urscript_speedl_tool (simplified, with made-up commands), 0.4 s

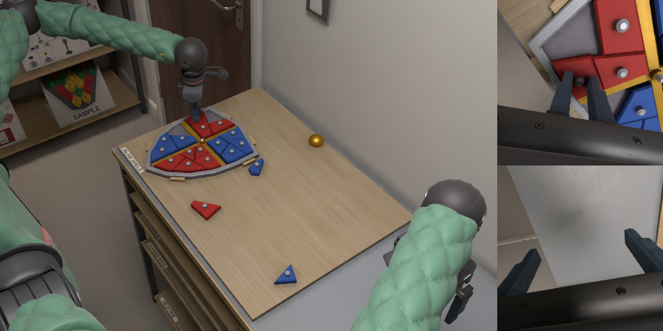R 286 812 522, 0 100 0, -59 0 81, 110. L -164 1036 1272, 0 100 0, -6 0 -100, 20. Base. Camera 1084, -1 70 71, 100 1 0

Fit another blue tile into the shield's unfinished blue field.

right: speedl(in_tool([0.000, 0.000, 0.000, 0.00, 0.00, 0.00]), a=5)
right: rq_move(0)
left: speedl(in_tool([0.036, 0.071, -0.051, 0.00, 0.00, -0.17]), a=5)
left: rq_move(200)
set_base([0.000, 0.000, 0.000])
